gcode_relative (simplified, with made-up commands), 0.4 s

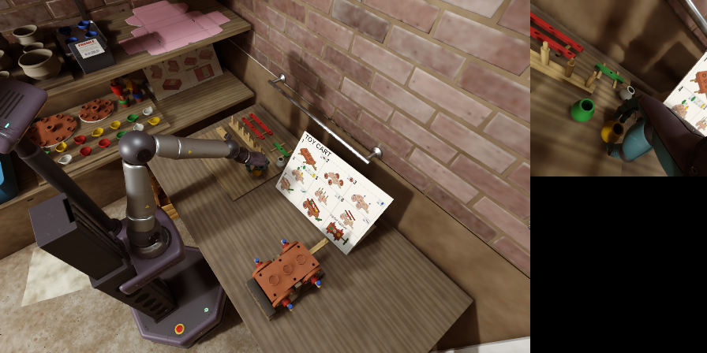R 583 44 859, 0 0 -100, 99 -17 0, 44, tips 15 17 124, 24 77 125, 6 76 125, -10 40 66, -21 39 59. Base. Camera 169 -610 1865, 34 48 -81, 81 -58 -1

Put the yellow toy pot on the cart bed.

G91 G1 X0.0 Y0.0 Z0.0 A0.0 B0.0 C0.0 S29.3
M100 (thumb) 0.1 5.2 0.0
M100 (index) 0.0 -5.6 0.0
M100 (middle) 0.0 -6.6 0.0
